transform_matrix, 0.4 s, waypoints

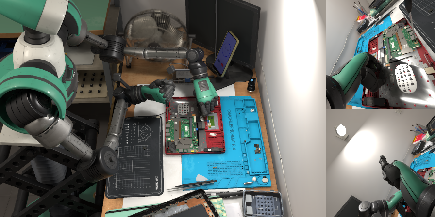R 462 86 215, 84 42 35, 40 -91 12, 0, tips 54 100 77, 23 47 56, 5 44 53, -13 42 46, -29 40 44. L 547 111 10, 1 -1 -100, -26 96 -2, 1, tips 18 -35 107, 18 -59 108, 6 -43 74, -10 -40 66, -22 -39 60. Base. Camera 439 -1183 1246, -2 73 -68, 100 -3 -6
right matrix: -0.365 0.402 0.840 0.462 -0.039 -0.908 0.418 0.086 0.930 0.120 0.346 0.215; gripper: 0.000; thumb: 0.054 0.100 0.077; index: 0.023 0.047 0.056; middle: 0.005 0.044 0.053; ring: -0.013 0.042 0.046; little: -0.029 0.040 0.044
left matrix: -0.965 -0.262 0.009 0.547 -0.262 0.965 -0.015 0.111 -0.005 -0.016 -1.000 0.010; gripper: 0.001; thumb: 0.018 -0.035 0.107; index: 0.018 -0.059 0.108; middle: 0.006 -0.043 0.074; ring: -0.010 -0.040 0.066; little: -0.022 -0.039 0.060
base: 0.000 0.000 0.000

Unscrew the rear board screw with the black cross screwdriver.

right matrix: -0.336 0.672 0.660 0.451 -0.157 -0.731 0.664 0.098 0.928 0.119 0.352 0.213; thumb: 0.055 0.100 0.077; index: 0.023 0.049 0.055; middle: 0.005 0.047 0.052; ring: -0.013 0.044 0.046; little: -0.029 0.041 0.043
left matrix: -0.965 -0.262 0.001 0.546 -0.262 0.965 -0.003 0.112 0.000 -0.003 -1.000 0.003; thumb: 0.018 -0.035 0.106; index: 0.017 -0.061 0.109; little: -0.021 -0.039 0.060
